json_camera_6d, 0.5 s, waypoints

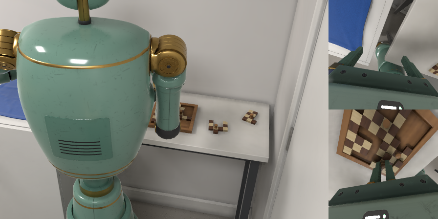R -15 11 1812, -3 81 59, 54 51 -67, 13. L -413 -24 1785, -3 81 59, 100 4 -1, 110. Base. Camera 1119, 3 -81 -59
{"right": {"position": [-0.015, 0.011, 1.812], "rotation": [0.844, -0.299, 0.445, 0.535, 0.512, -0.672], "gripper": 0.013}, "left": {"position": [-0.413, -0.024, 1.785], "rotation": [0.032, -0.590, 0.807, 0.999, 0.040, -0.010], "gripper": 0.110}, "base": [0.000, 0.000, 0.000]}

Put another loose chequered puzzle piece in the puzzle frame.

{"right": {"position": [-0.015, 0.017, 1.817], "rotation": [0.845, -0.299, 0.444, 0.535, 0.513, -0.671], "gripper": 0.000}, "left": {"position": [-0.413, -0.024, 1.785], "rotation": [0.032, -0.590, 0.807, 0.999, 0.040, -0.010], "gripper": 0.110}, "base": [0.000, 0.000, 0.000]}
